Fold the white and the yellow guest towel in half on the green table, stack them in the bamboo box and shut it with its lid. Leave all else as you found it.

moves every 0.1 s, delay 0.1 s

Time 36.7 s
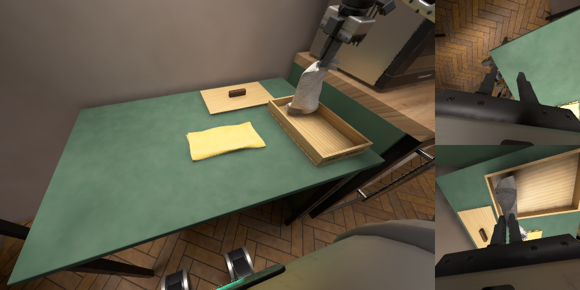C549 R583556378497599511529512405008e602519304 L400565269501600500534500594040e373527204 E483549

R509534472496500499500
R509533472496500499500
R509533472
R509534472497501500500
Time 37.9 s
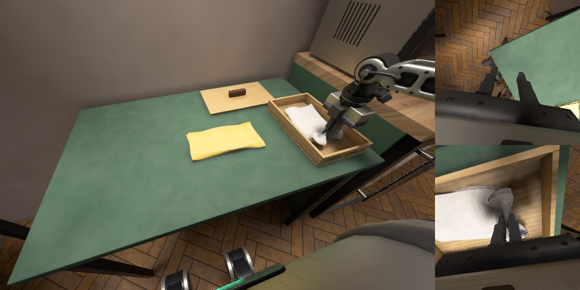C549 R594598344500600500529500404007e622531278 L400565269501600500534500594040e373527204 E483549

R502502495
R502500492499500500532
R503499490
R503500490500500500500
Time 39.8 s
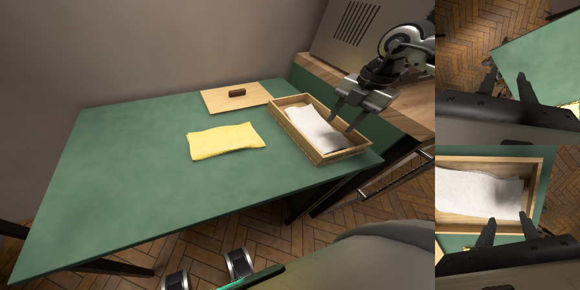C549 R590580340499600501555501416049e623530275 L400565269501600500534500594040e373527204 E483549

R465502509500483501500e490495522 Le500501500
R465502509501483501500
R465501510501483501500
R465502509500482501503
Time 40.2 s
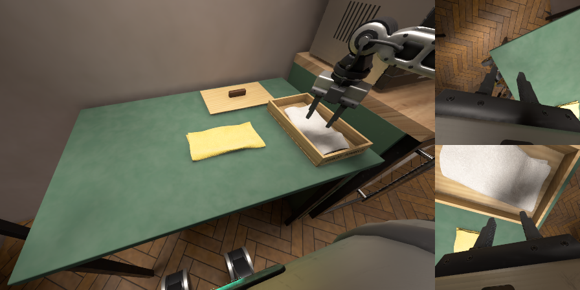C549 R576580344498600501575502434049e619529285 L400565269501600500534500594040e373527204 E483549

R465501509500482501500
R465501509501483501500
R465502509501483501500
R465502509500483501500e479494523
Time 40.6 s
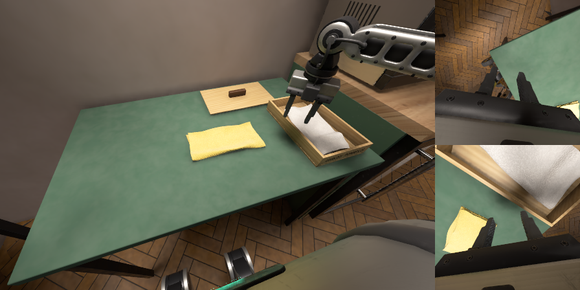C549 R560581348497600500590503457052e612528296 L400565269500600500534500594040e373527204 E483549

R465501509500483501500
R466501509501482501500
R468504508501482501503
R472507508501483501500
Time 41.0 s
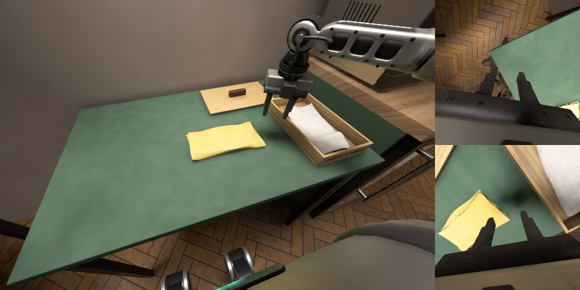C549 R545582352496600500598504483052e602526306 L400565269501600500534500594040e373527204 E483549

R478511506500483500500
R484516504500483500500
R492523502501483501500
R498526501501484501500
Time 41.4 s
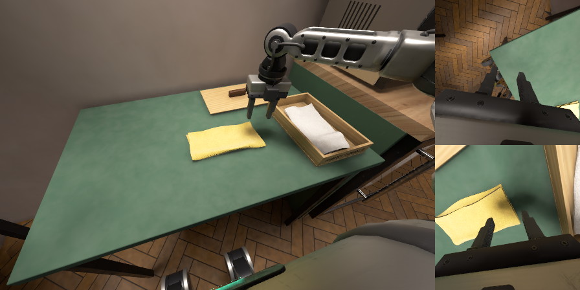C549 R534586355495600499599505510055e594527312 L400565269501600500534500594040e373527204 E483549

R500516500500490501500
hold
R500500500
hold
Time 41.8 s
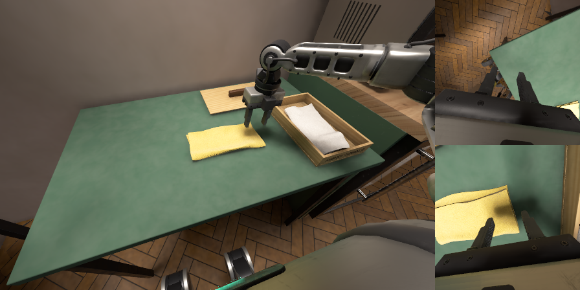C549 R534594355494600498597506525055e594530312 L400565269501600500534500594040e373527204 E483549

R500502500
R500514498500501500500
R500525496500502500500
R500525497
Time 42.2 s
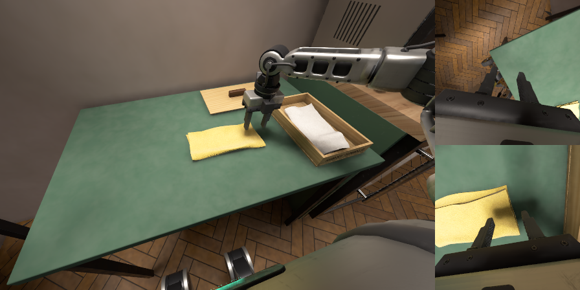C549 R534598355494600498597506524055e594531312 L400565269501600500534500594040e373527204 E483549

R499519499
R499510500
R498503499500501500486
R496503499
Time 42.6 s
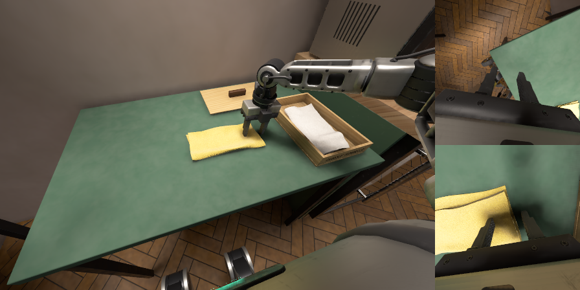C549 R533604354494600498597506523054e593534313 L400565269501600500534500594040e373527204 E483549

R495502499500500499483
R494502499
R496502499500500499490
R494502498500500500490
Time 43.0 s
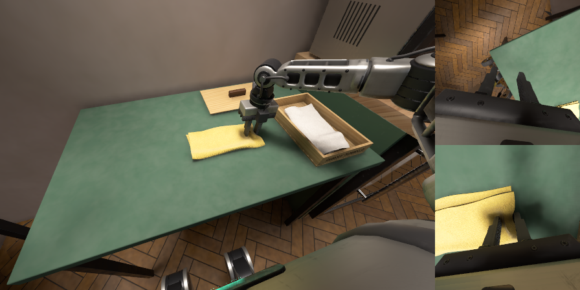C549 R531604354494600498597507523018e592534313 L400565269501600500534500594040e373527204 E483549

R495502498500500500491
R494502498500500500492
R496502499500500499494
R497502499500500500494
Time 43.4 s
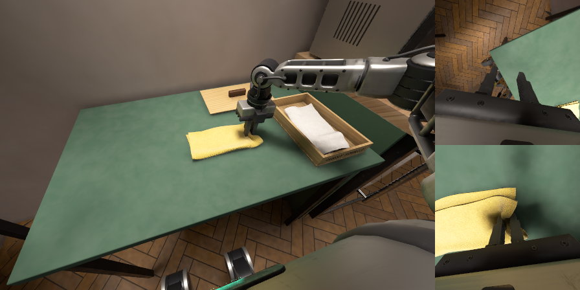C549 R529603353494600499597506522011e591534314 L400565269501600500534500594040e373527204 E483549

R498499499500500500495
R496489499500500499495
R494478498500500498495
R494472498500500498500
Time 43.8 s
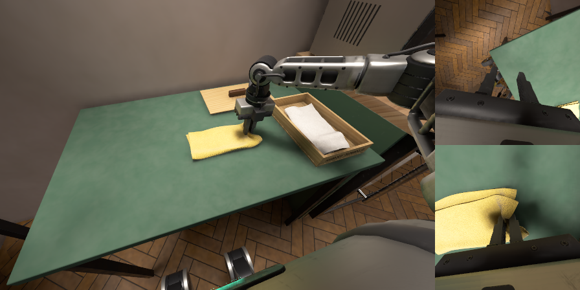C549 R528600353496600499597505523009e590533314 L400565269501600500534500594040e373527204 E483549

R494471498500500497500
R494471499501500497500
R495474499501500497500
R497484499
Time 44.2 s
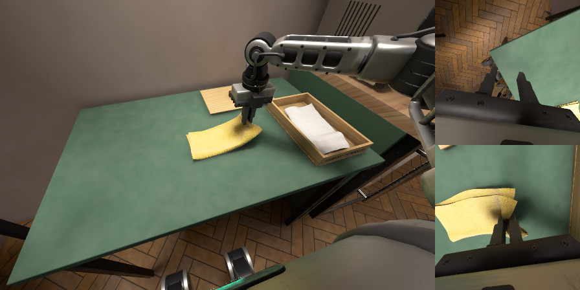C549 R525588352499600500597501523009e588528315 L400565269501600500534500594040e373527204 E483549

hold
hold
hold
hold
R498479500500508500500e498488500
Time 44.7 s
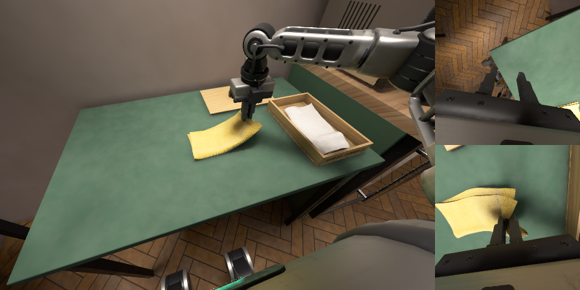C549 R525585352500600500597500523009e587527316 L400565269501600500534500594040e373527204 E483549

R495457499501515501500e498479499
R494449499501517502500
R494451499501518502500
R494451499501518501500
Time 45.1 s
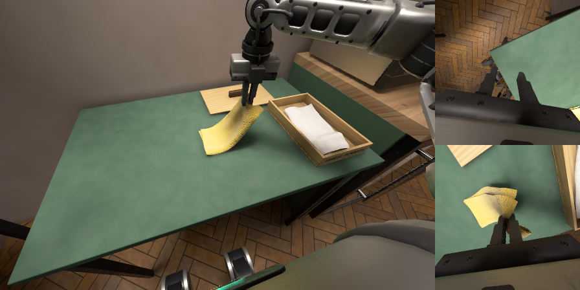C549 R523568352498600501600502502008e587520316 L400565269501600500534500594040e373527204 E483549

R495451499501518501500
R498455501501518502500
R503459504501518502500
R509465507501518501500e498483495
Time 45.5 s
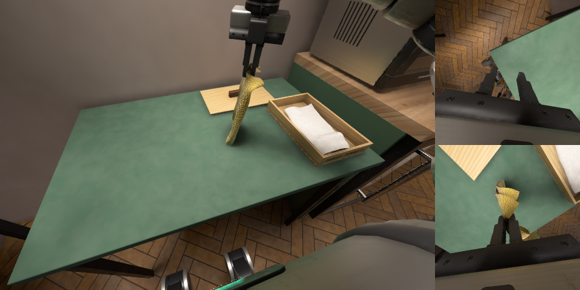C549 R521549352496600504597504478008e584512315 L400565269501600500534500594040e373527204 E483549

R516472510501517501500e502486494
R524479514501517502500
R531486519501518502500
R536492522501518501500
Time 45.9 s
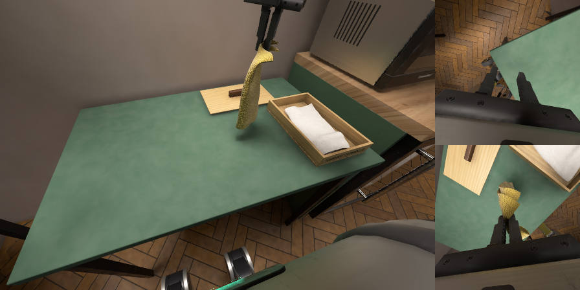C549 R530535357495600507586508450008e585506313 L400565269501600500534500594040e373527204 E483549

R541496524501518501500
R543497525501518501500
R543498525501518501500
R543498525502517501500
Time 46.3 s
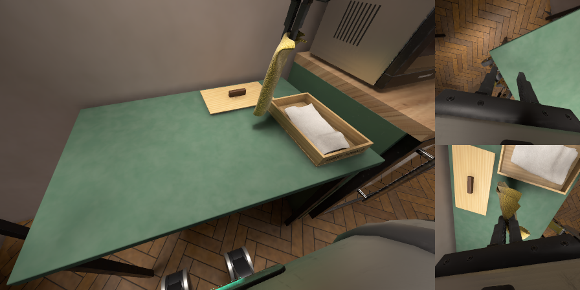C549 R548533368495599509569510428008e590507310 L400565269501600500534500594040e373527204 E483549

R543498525502517501500
R543498525501518502500
R543498525501518501500
R543498526501518501500
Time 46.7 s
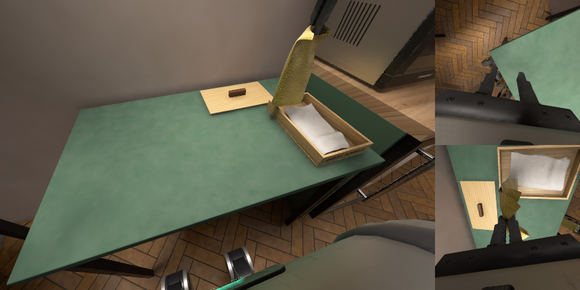C549 R567532379494599512547513413008e591508310 L400565269501600500534500594040e373527204 E483549

R540498524502517501500
R524499515502510500500
R507499505
hold
